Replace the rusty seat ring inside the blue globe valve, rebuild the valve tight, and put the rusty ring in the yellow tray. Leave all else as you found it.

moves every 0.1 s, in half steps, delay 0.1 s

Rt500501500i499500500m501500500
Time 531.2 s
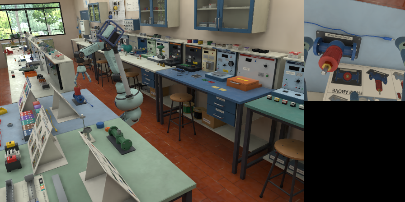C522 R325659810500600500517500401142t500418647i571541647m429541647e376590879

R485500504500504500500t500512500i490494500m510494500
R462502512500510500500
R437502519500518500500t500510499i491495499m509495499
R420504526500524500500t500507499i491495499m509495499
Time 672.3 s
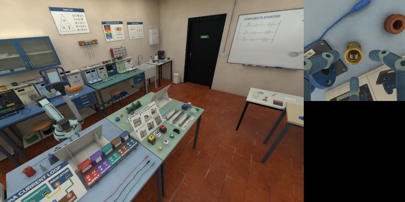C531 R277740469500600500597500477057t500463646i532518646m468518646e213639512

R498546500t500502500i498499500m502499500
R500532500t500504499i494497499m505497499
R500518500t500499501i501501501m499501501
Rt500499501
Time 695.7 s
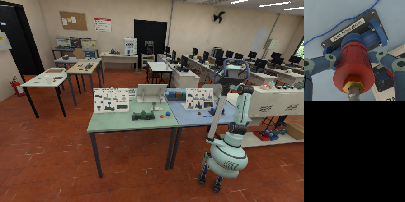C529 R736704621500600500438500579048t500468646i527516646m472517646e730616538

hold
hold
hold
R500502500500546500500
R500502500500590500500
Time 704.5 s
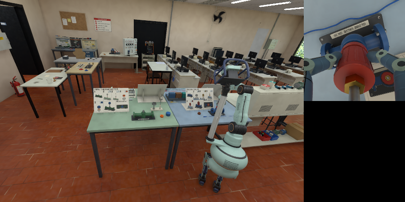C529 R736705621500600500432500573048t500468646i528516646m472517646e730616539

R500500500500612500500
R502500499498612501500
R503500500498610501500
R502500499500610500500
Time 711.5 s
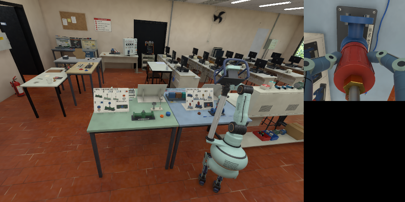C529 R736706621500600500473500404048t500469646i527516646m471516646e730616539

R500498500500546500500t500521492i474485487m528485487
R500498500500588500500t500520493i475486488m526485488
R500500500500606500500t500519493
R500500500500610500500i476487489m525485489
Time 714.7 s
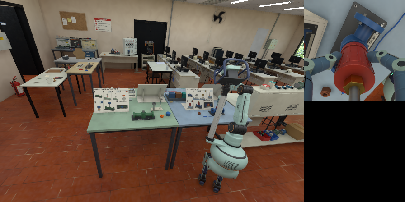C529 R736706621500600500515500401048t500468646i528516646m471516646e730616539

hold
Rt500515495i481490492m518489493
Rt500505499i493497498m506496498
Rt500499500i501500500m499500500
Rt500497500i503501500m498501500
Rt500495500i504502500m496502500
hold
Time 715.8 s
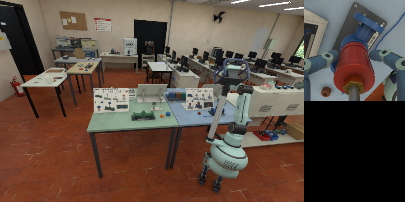C529 R736706621500600500515500401060t500462646i533519646m466519647e730616539

R500500500500412500500
R500500500500392500500
R500500500501390502500
R500500500501390502500
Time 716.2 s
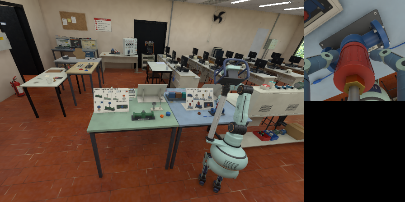C529 R736706621500600500572500430061t500462646i533519646m466519647e730616539

R500500500500388500500
R500500500500388500500
R500500500500388500500
R500500500500390500500
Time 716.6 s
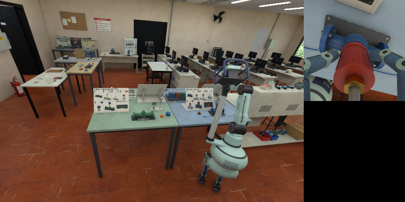C529 R736706621500600500600500507061t500462646i533519646m466519647e730616539

R500500500500390500500
R500500500500390500500
R500500500500390500500
R500500500500390500500
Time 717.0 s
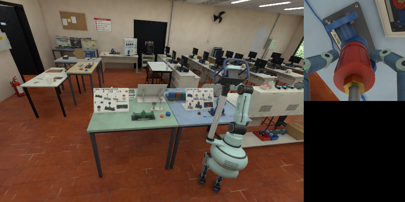C529 R736706621500600500562500579061t500462646i533519646m466519647e730616539

R500500500498390501500
R500500500498388501500
R500500500500390500500
R500500500500388500500
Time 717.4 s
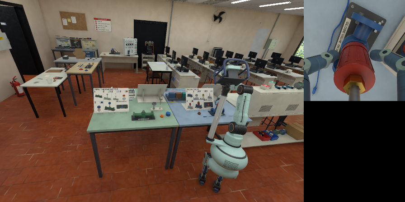C529 R736706621500600499483501599061t500462646i533519646m466519647e730616539

R500500500500388500500
R500500500501388502500
R500500500501390502500
R500500500500390500500
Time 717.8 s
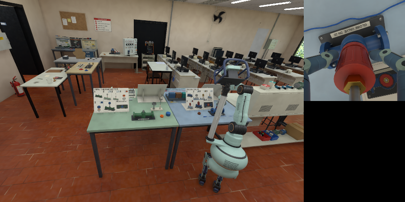C529 R736706621500600500415500553061t500462646i533519646m466519647e730616539

R500500500500388500500
R500500500500390500500
R500498500502390499500
R500500500500390500500
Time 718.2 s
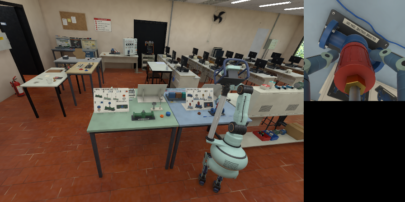C529 R736706621500600500404500473061t500462646i533519646m466519647e730616539

R500500500500388500500
R500500500500388500500
R500500500500398500500
R500500500500436500500
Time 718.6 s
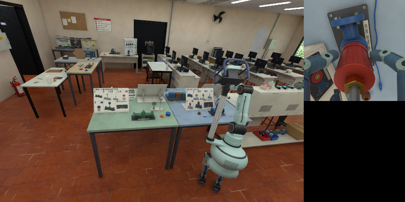C529 R736706621501600500455500411061t500462646i533519646m466519647e730616539

R500500500501478502500
hold
R500500500500500500500t500504500i496498500m504498500
R500500500
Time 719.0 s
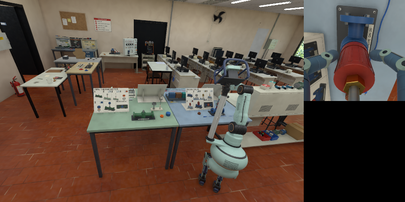C529 R736706621500600500473500404060t500462646i533519646m467519647e730616539

Rt500504500m504498500
Rt500504500i496498500m504498500
Rt500504500m501500500
Rt500501500i499500500m502499500
Rt500510497i487493496m514492495
Rt500519493i476486489m526485488
R500500500500508500500t500524490i470483484m531483484
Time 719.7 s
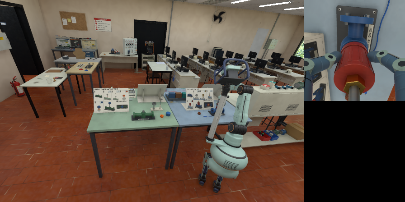C529 R736706621500600500473500404049t500468646i528516646m471516646e730616539

R500500500500546500500t500522491i472484486m529484486
R500500500500588500500t500521492i473486487m527485487
R500500500500606500500t500520492i474486487m526485487
R500500500500612500500i474487488m525485488
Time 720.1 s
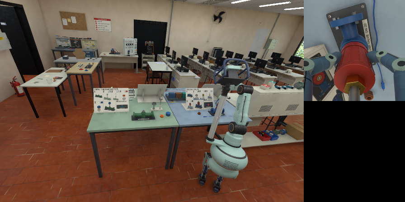C529 R736706621500600500434500425048t500468646i528515646m472516646e730616539

R500500500499612498500t500519493
R500500500499612498500
R500500500500610500500
R500500500500610500500
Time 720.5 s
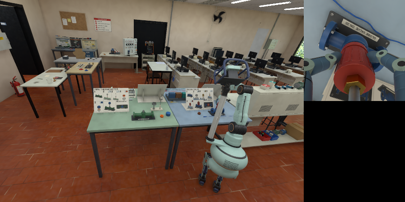C529 R736706621501600500400501499048t500468646i528516646m472516646e730616539

R500500500500610500500
R500500500500612500500
R500500500500612500500
R500500500500610500500
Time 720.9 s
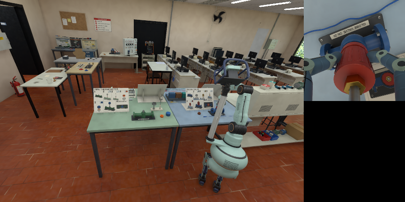C529 R736706621500600500432500573048t500468646i528516646m472516646e730616539

R500500500500612500500
R500500500500612500500i475487489m524486489
R500500500498610501500
R500500500498610501500
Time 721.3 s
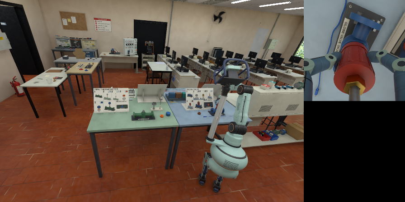C529 R736706621500600500509500600048t500468646i528516646m472516646e730616539

R500500500500612500500
R502500499500612500500
R502500499500612500500
R500500500500612500500
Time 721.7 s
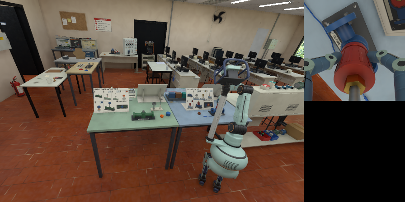C529 R736707621499600500580500560048t500468646i528515646m472516646e731616539

R500500500500612500500
R502500499500612500500
R502500499500612500500
R500500500498610501500i474488489
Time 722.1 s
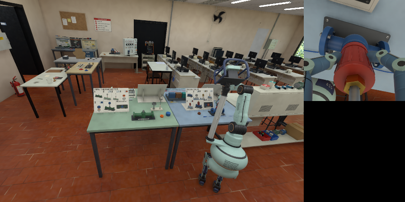C529 R736707621500600501598500481048t500468646i528515646m472516646e730616539

R500500500498610501500
R502500499500610500500
R502500499499612498500
R500500500500604500500
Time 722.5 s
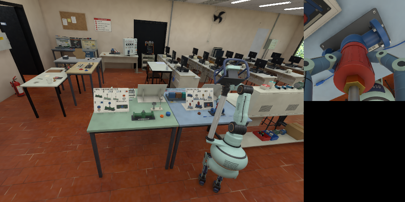C529 R736707621500600500552500414048t500468646i528516646m472516646e730616539

R500500500500564500500t500519493i475488489
R500500500500522500500t500518493
R500500500500504500500
hold
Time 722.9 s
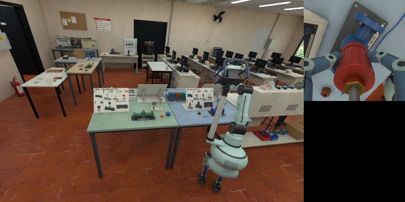C529 R736707621500600500515500401048t500468646i528516646m472516646e730616539

Rt500514495i481491492m519489492
Rt500505499i493497498m507496498
Rt500499500i501500500m499501500
Rt500497500i503501500m498501500
Rt500496500i504502500m496502500
hold
Ri502502500
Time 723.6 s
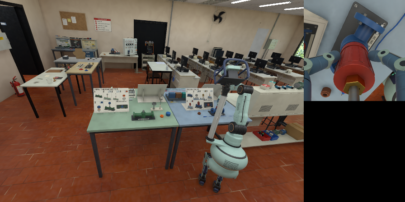C529 R736707621500600500515500401056t500464646i531518646m468518646e730616539

Rt500498500i502501500m499501500
R500500500500492500500i501501500
R500500500500454500500
R500500500500414500500
R500500500500394500500t500499500
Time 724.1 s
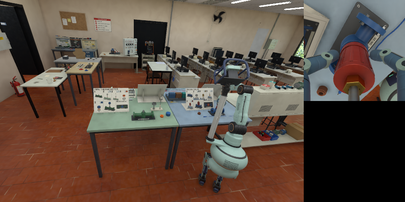C529 R736707621500600500529500404060t500462646i533519646m467519646e730616539

R500500500500390500500
R500500500500388500500
R500500500500390500500
R500498500501390502500
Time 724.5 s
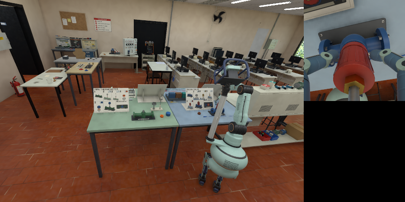C529 R736707621500600500594500465061t500461646i533519646m467519646e730616539

R500498500501390502500
R500500500500390500500
R500502500500390500500
R500500500500390500500
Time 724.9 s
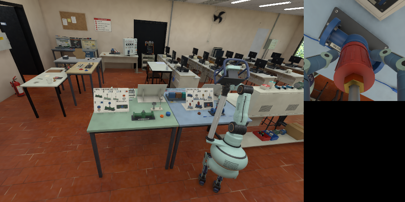C529 R736706621500600500593500536061t500461646i533519646m467519646e730616539

R500500500500390500500
R500500500500388500500
R500500500500390500500
R500500500500390500500
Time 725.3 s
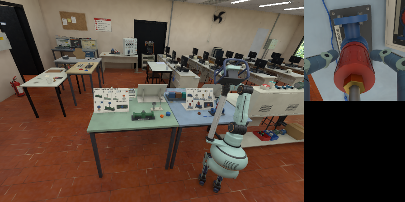C529 R736707621500600500537500593061t500461646i533519646m467519646e730616539

R500500500500390500500
R500500500500388500500
R500500500500390500500
R500500500500390500500
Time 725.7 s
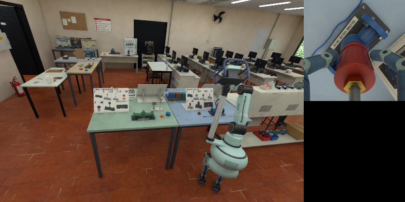C529 R736707621500600500456500590061t500461646i533519646m467519646e730616539

R500500500500390500500
R500500500500390500500
R500500500500390500500
R500500500500390500500
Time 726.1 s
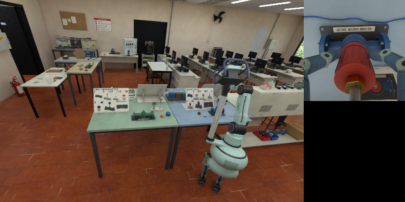C529 R736707621500600500404500528061t500461646i533519646m467519646e730616539

R500500500500398500500
R500500500500436500500
R500500500500476500500
hold
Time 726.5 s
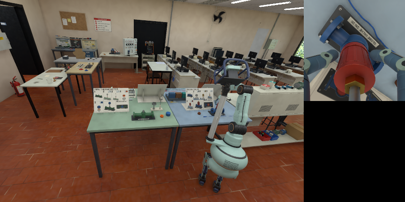C529 R736707621500600500408500460061t500461646i533519646m467519646e730616539

Rt500505500i496498500m504498500
Rt500510500
Rt500504500i496498500m504498500
Rt500501500i496498500m504498500
